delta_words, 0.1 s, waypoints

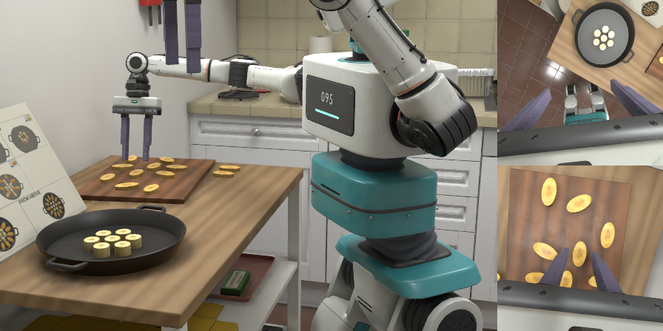R -321 483 1898, -5 97 -23, -98 0 20, 49. L -123 150 1293, 0 100 0, -37 0 93, 128. Base. Camera 556, 0 26 97, 100 1 0

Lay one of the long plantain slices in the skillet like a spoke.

R left 1 down 30 tipaway 0 L right 0 B500500500
